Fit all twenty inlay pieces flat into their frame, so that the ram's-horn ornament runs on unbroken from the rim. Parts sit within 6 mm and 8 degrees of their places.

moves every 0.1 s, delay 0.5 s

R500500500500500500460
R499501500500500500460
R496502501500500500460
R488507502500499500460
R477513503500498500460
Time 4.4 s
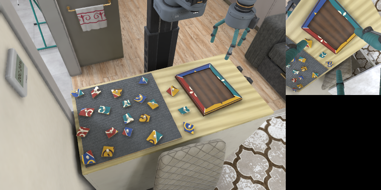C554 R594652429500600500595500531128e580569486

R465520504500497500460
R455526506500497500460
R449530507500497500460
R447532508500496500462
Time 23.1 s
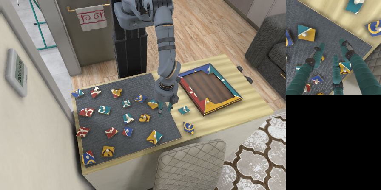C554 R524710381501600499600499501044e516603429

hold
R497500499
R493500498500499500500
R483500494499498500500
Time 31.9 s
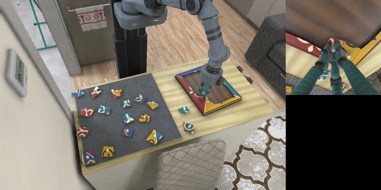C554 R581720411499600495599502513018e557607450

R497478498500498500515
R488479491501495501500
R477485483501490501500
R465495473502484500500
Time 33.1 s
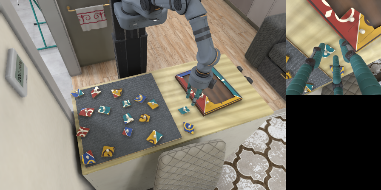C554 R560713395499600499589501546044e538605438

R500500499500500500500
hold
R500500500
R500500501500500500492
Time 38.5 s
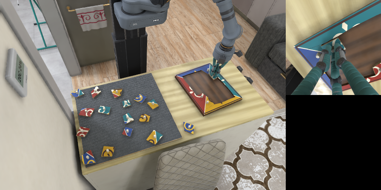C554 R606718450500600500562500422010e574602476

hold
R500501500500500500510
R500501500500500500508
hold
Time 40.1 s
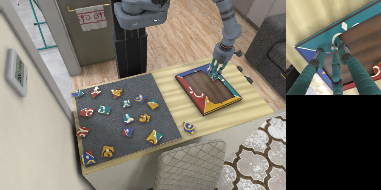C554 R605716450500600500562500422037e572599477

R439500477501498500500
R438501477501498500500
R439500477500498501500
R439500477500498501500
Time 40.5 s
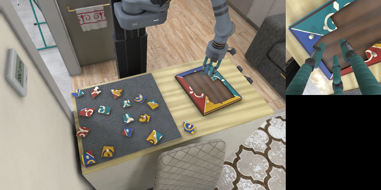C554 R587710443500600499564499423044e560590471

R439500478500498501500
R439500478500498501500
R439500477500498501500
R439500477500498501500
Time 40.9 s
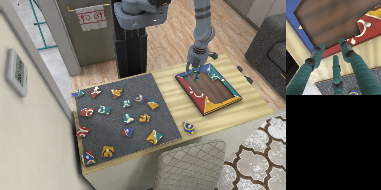C554 R561710434501600500566500425044e544586461

R440500477500498500500
R439501477500498500500
R439502478500498501500
R439504477500498501500
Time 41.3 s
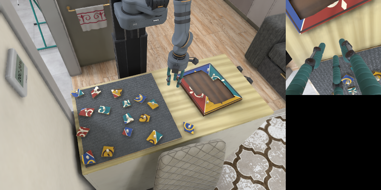C554 R535710424500600500569500427044e526585451

R441506478500498500500
R444507479499498500500
R452508482499498501500
R462507486
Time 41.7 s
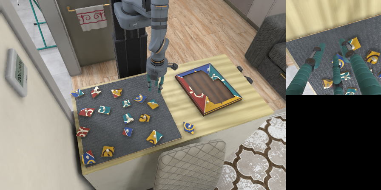C554 R509710414500600500571500430044e507586443

R478505492
R489502496
R497500498500499500500
hold
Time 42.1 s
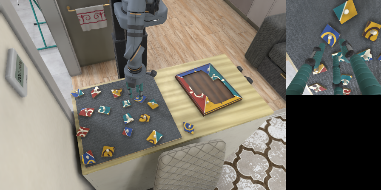C554 R484713405501600500573500432044e490591436

hold
hold
R500504501499500500492
R501509501499501500482
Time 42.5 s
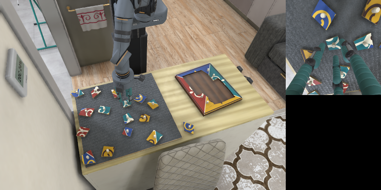C554 R475714401500600500574500433044e485593435

R501513500
R501514499500500501477
R500512500
R500508500500500500500
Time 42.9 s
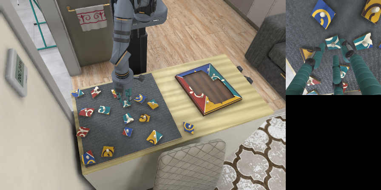C554 R475715401500600500574500433044e485593435

hold
R500501500
hold
R500500500500500500483
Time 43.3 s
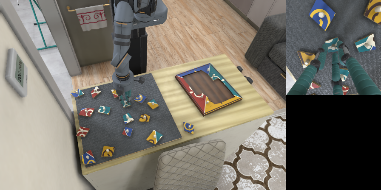C554 R475721401499600500574500433017e485597432

hold
hold
hold
hold
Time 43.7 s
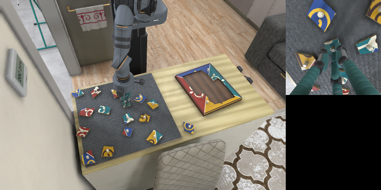C554 R475722401500600500574500433017e485598432

hold
hold
hold
R500497500
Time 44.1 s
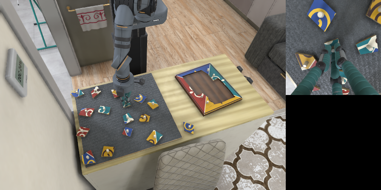C554 R475722401500600500574500433011e485598432

R501494500
R502487501
R504481502500498500500
R514478504500495500500
R526478507501491500500
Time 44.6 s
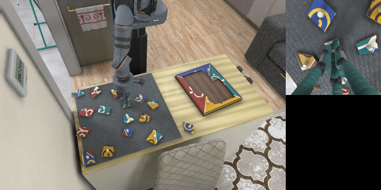C554 R475721401500600500574500433010e485598432

R543482512501485500500
R556488516501480500500
R565494518500477500500e547491515
R567498518500476500500
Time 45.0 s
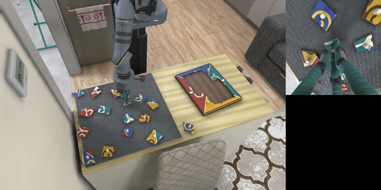C554 R478714402500600499576499435010e487592436

R568500519500476500500
R568500519501476500500
R567500518500476499500
R568500519500476499500
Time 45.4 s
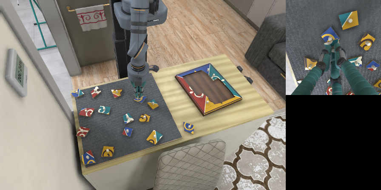C554 R500708408500600500591500459010e504586442

R569500520500476499500
R568500519500476499500
R568500518500476499500
R568500518500476499500
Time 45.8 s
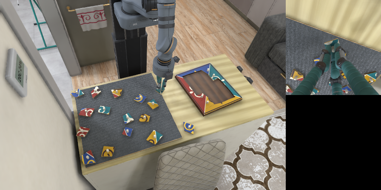C554 R529708416499600499600501493010e524585448

R568500519501476499500
R568501519500476499500
R568504519500476499500
R567507518500476499500
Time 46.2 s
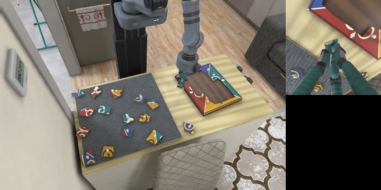C554 R559708425500600499596501529010e543586456

R559512516500479499500
R549515513500483499500
R533516508500489499500
R518514504500493498500
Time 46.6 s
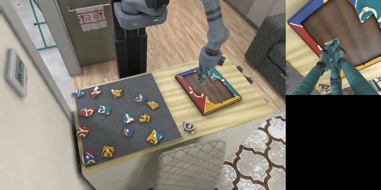C554 R588709433500600500579500561010e560593463

R507509501
R501504499
R499502499
hold
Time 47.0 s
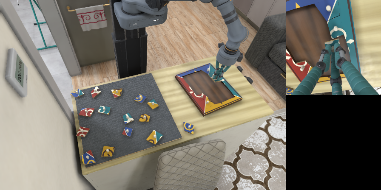C554 R609715439499600500561500580010e572606468

hold
hold
R500500500499498501500
R500500500499494501500
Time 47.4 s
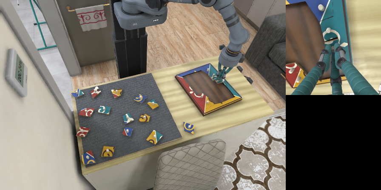C554 R611717440501600500558499581010e573608468

R500501500500493501500
R500502499500495500500
R500504500
R500505500
R501505501
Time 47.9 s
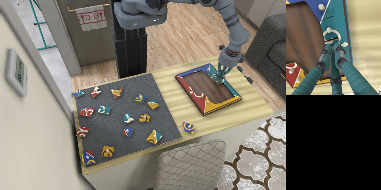C554 R611717440500600500557500582010e574608468

R501505501
R500505501
R500504500
hold
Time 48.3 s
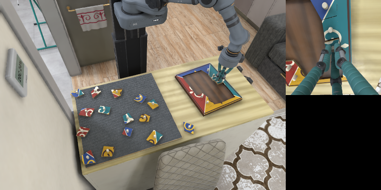C554 R611719440500600500552500586010e574609468

hold
R500500500
hold
hold
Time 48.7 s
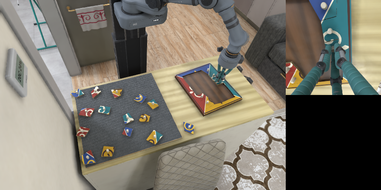C554 R611721440500600500552500586010e574610468

hold
R500500500500500500510
R500500500500500500508
hold
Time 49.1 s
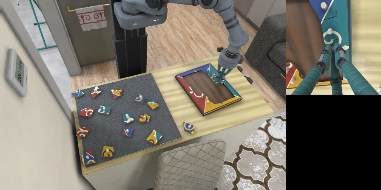C554 R611721440500600499552500586010e574610468

hold
R500500500500500500506
R500498500
R500494500500500500511
R499488499
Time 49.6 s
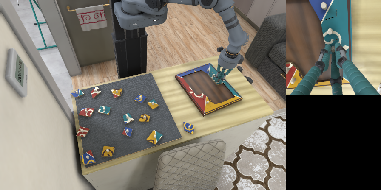C554 R611721440500600500552500586018e574610468

R493484498500500500515
R483481495
R470482491
R456486487
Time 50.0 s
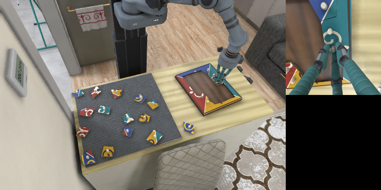C554 R611720440500600499552500586026e574609468

R445492484501499501500
R439496482
R436499481
R435500481500499500500
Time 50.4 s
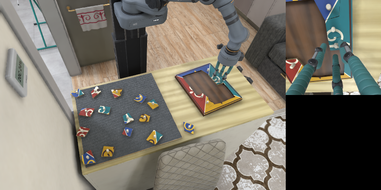C554 R606713438500600499551501586043e569600467

R436500482
R436500482
R436500482
R436500481501499501500
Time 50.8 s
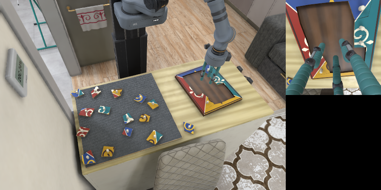C554 R583710431500600500551500586044e554591459

R436500481
R436500481
R437500482500500501500
R437500482
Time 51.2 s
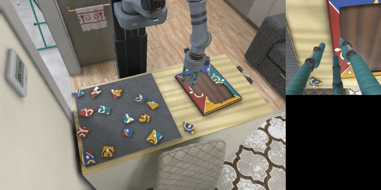C554 R555710423501600499550500587044e537586450

R436500482500499501500
R435501481
R436501481
R436500481
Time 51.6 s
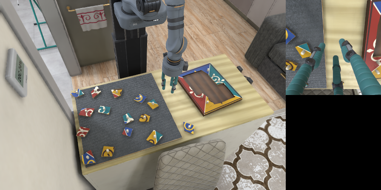C554 R528710415501600500549500587044e517584442

R436500481499499500500
R436502481
R437505482500499501500
R438507482500499501500
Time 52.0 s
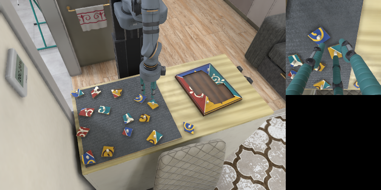C554 R500710407500600500548500588044e497586436

R443508483
R452508486
R466507490
R481504494
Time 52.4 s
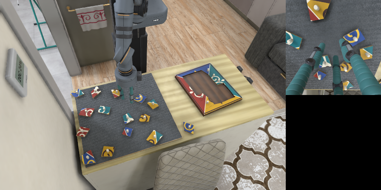C554 R473711399501600500547500588044e477590432

R492502497
hold
hold
hold
